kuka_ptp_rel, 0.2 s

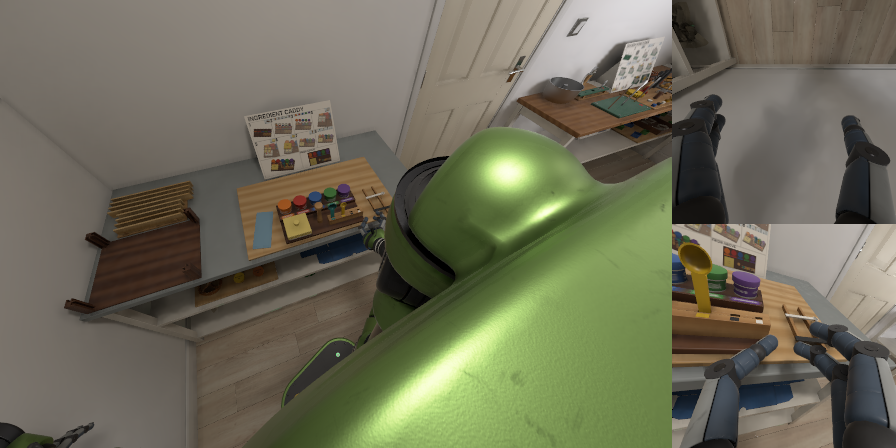R joints 68 -21 107 65 -67 -3, 372 -536 79, 73 -65 -22, -55 -74 38, 25, tips 0 -15 146, 12 36 147, -12 18 147. L joints 35 10 95 -39 -111 -75, 407 530 43, 11 8 -99, -86 50 -6, 126, tips 0 75 145, 12 -74 147, -12 -74 147. Torso joints 635. Base. Head -45 55. Camera 83 -50 830, 40 -40 -82, -70 -71 0

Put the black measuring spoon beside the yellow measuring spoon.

R: PTP_REL {A1 -1.49, A2 3.03, A3 2.76, A4 -7.31, A5 -1.75, A6 22.14}
R: GRIP(24.8)
L: PTP_REL {A1 -0.05, A2 0.00, A3 0.01, A4 -0.03, A5 -0.04, A6 0.03}
